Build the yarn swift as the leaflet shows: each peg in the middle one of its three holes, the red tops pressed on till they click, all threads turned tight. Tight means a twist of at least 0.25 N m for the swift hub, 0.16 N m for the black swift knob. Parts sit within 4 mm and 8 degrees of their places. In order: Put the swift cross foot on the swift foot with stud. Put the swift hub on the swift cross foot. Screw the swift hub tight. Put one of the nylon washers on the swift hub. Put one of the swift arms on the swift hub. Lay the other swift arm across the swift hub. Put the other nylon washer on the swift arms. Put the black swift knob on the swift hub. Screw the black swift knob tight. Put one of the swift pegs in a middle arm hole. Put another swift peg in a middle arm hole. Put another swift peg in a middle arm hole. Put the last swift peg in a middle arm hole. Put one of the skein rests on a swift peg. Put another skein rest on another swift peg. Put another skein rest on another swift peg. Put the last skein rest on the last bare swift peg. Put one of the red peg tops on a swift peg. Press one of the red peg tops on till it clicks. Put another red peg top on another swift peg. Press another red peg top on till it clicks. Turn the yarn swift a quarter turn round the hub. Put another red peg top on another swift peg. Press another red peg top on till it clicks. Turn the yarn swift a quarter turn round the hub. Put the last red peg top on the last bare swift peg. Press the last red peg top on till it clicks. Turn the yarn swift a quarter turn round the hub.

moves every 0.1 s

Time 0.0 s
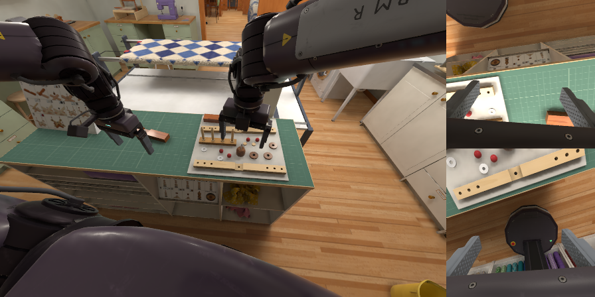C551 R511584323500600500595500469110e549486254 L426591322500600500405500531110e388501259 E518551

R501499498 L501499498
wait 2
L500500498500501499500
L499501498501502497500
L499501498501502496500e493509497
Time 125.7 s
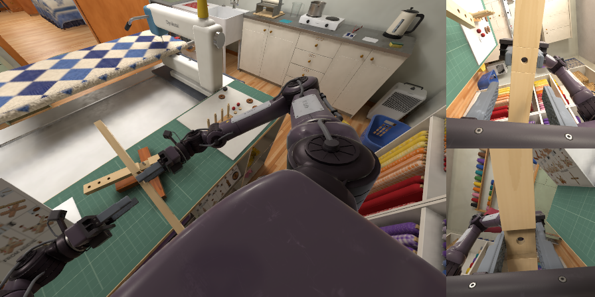C554 R434602291428501430477594524040e555563340 L432606279572500570524406476060e384556166 E456554

hold
R502500500 L501499500
hold
L501499500
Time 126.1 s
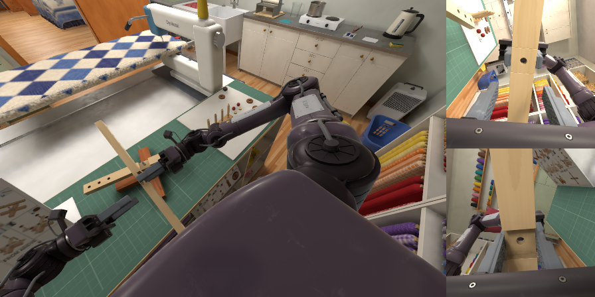C554 R434602291428501430477594524040e555563340 L432605279572500570524406476060e384556166 E456554

hold
hold
L504500502
L508499505
L512499508500500499500
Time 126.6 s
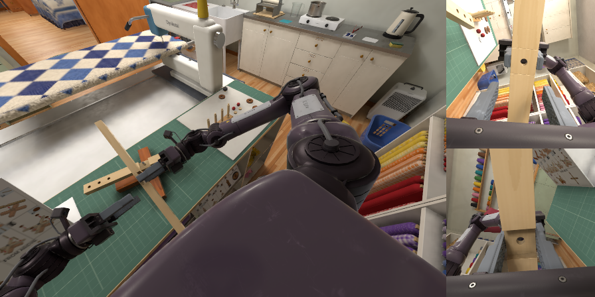C554 R434602291428501430477594524040e555563340 L434605281571500570524406476060e383556167 E456554

L515499511
L516499513
L516499513e496503520
L514499511
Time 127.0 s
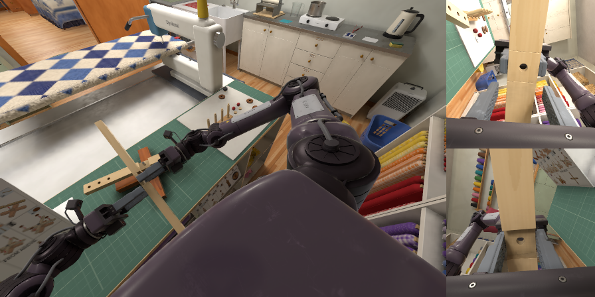C554 R434603291428501430477594524040e555563340 L440605286572499570522406476060e382558174 E456554

R501500499 L511499509
L508499505
L505499502
hold
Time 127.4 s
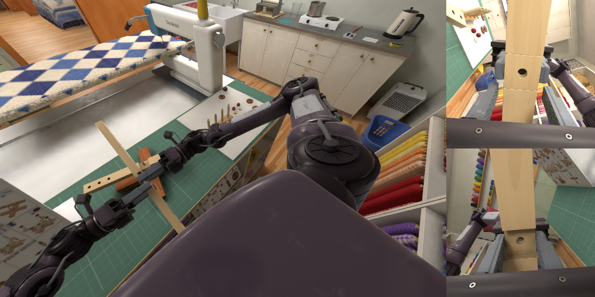C554 R434603291428501430477594524040e555563340 L443605289572499570523406476060e381559177 E456554

hold
L500500499500500500460
L500500499500500500460
L501499499500500500460
L501499499
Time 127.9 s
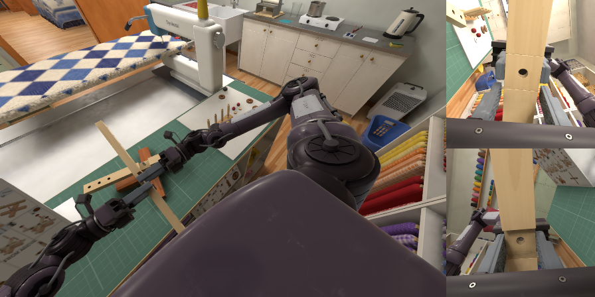C554 R434603291428501430477594524040e555563340 L443605289572499570522406476044e381559177 E456554

L501499499500500500460
L501499499501500500460
hold
hold
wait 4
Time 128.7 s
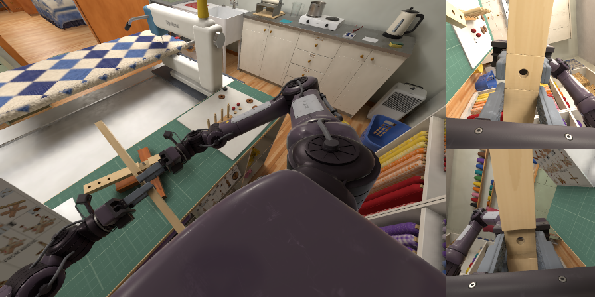C554 R434603291428501430477594525040e555563340 L443605289572499570523406476040e381560177 E456554

hold
hold
R501499499500500501518
hold
L501499498500500500500
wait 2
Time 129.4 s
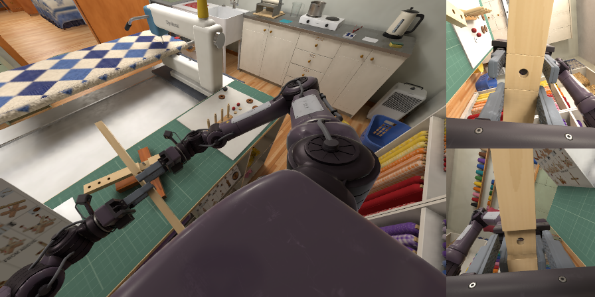C554 R434603291428500430476594525058e555563340 L444605289572499570523406476040e381559177 E456554

hold
R503500502
R508500506
R514499511
R520499517
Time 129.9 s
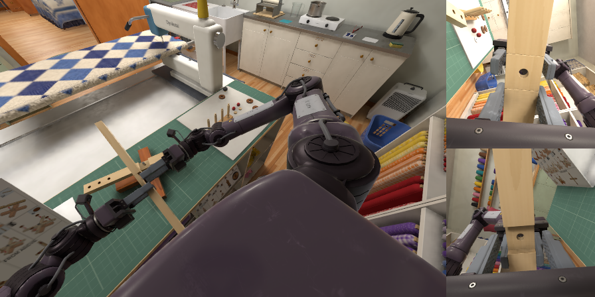C554 R438603294428500430476594525058e558562339 L444606289572499570523406476040e381559177 E456554

R520499518
R516500514
R510500507
R504499502
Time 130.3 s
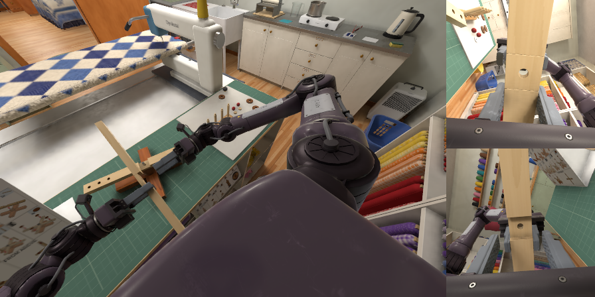C554 R444603300428500430476594525058e563560338 L443605289572499570523406476040e381559177 E456554

hold
hold
hold
R504502504502501497497 L500500501498499502500
R508506509504503494500 L499502503496498504500
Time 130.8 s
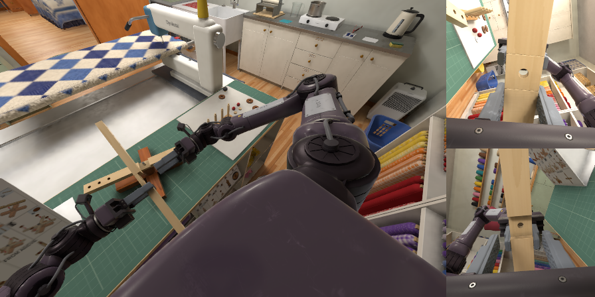C554 R445603301428502431478594526058e564559337 L443606290571501570524405478040e381559177 E456554

R514510516507504490500 L498503506493497506500
R518513522510505486500 L497506508489495508500
R521515528513507482495 L496507510487494511500
R524517531514507480495 L496508510486494512500
